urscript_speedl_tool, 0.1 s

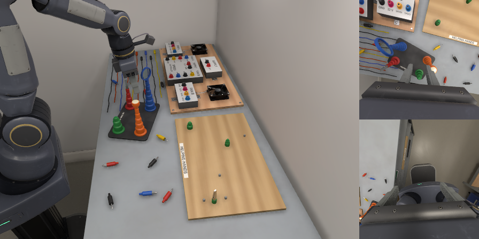R -434 347 240, 0 100 0, -90 0 -44, 110. L -165 492 763, 13 99 3, 25 0 -97, 34. Base. Camera 671, -2 64 76, 100 3 0

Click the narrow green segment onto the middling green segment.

speedl(in_tool([0.000, 0.000, 0.000, 0.00, 0.00, 0.00]), a=5) # right
rq_move(0) # right
speedl(in_tool([0.203, 0.068, 0.126, 0.10, 0.05, -0.38]), a=5) # left
rq_move(175) # left
set_base([0.000, 0.000, 0.00])
